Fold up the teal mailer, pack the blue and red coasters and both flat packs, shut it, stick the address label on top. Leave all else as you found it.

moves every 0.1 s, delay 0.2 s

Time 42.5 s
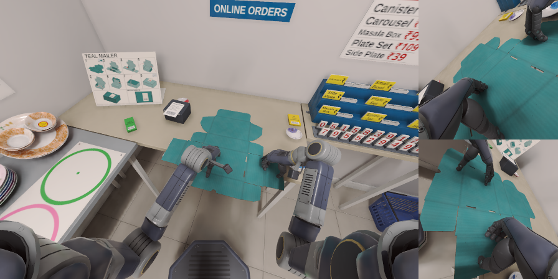C550 R568646328508599491433512573046t515516624i522576625m504578625r488578622l472580609e560629254 L504647338501600502460502409096t515513623i521394624m504393625r487393622l472396602e450629256 E500550

R510505522i499505500 L509504522m500499501
R510505521 L509504520
R507504514i499506500 L506504513m500497501
Ri499506501 L502505505t500499501m500496501
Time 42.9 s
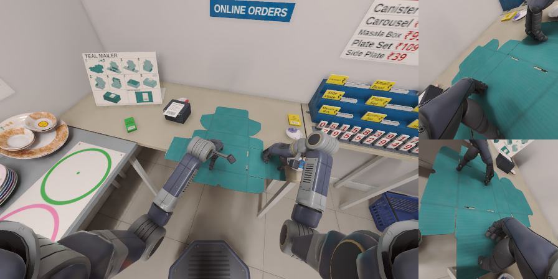C550 R571646338508599491433512573045t515516624i521576625m504578625r488578622l472580609e564627261 L508647348501600502460502409096t515513623i521394624m504397625r487393622l472396602e453626264 E500550

Ri499506501
R500504500i499507501m500500501 Lm500495501
Lt501498501m499495500
Lm499494500
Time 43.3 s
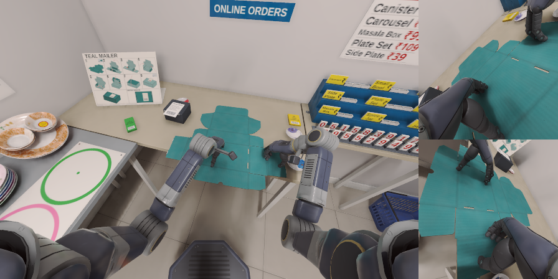C550 R573646340508599492433511573046t515516624i521577625m504578625r488578622l472580609e565625264 L509647350501600503460503409096t515513623i521394624m504397626r487393622l472396602e454625268 E500550

hold
R498504495 L499505497m500495499
R495504489 L497505495
R493504485i500506501 L496504493t500499500
R492504483 L496504492
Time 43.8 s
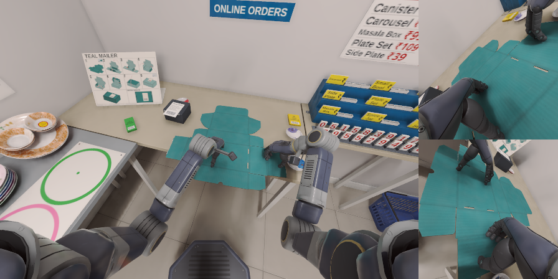C550 R572646339508599492433511574047t515516624i519579625m504578626r488578622l472580609e565626263 L508647349501600503460503409096t515511623i521394624m504392625r487393622l472396602e453625267 E500550

R494504486i501502500 L496504494t500502500m500501501
R496504493i502500500 Lm500503501
R498503497i502498500 L499504497t501503499
Ri502497500 Lt502503499m499504501
